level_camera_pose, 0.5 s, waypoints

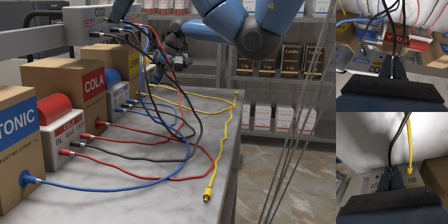R -46 313 1340, -40 91 11, -26 0 -97, 12. L -124 47 882, -50 85 15, -26 2 -97, 12. Base. Camera 364, 0 31 95, 100 0 0
R488578585460591511474500403012 L469512470450585515474502403012 B500500500

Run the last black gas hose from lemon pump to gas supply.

R488578585459591511474500403027 L468515475455588513474500403000 B499500500
